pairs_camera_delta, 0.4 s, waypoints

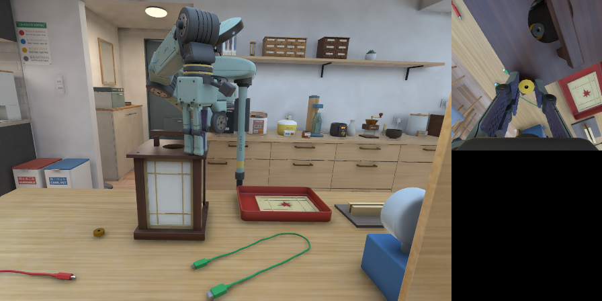R -63 -13 531, -3 97 24, 44 -20 87, 24. Base. Camera 1159, 3 -97 -24

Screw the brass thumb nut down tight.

position x=-1 y=+0 z=-1 rotation rx=+0.0 ry=+1.6 rz=+0.4 grip=+15 | base forward=+0 left=+0 turn_left=+0.0
